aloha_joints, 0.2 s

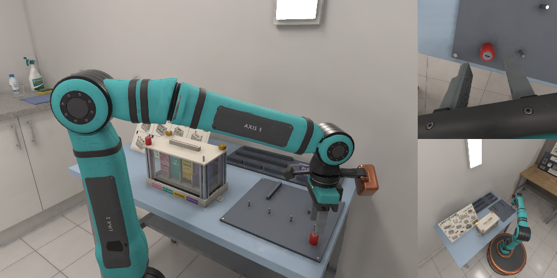R joints 65 -10 116 0 73 7, 267 -440 897, 0 0 -100, 95 32 0, 42. Base. Camera -402 -427 1377, 85 37 -37, 40 -92 -1
[1.132, -0.167, 2.027, -0.001, 1.282, 0.116, 0.38, 0.000, 0.000, 0.000]

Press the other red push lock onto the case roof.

[1.132, -0.157, 2.064, -0.001, 1.234, 0.116, 0.38, 0.000, 0.000, 0.000]
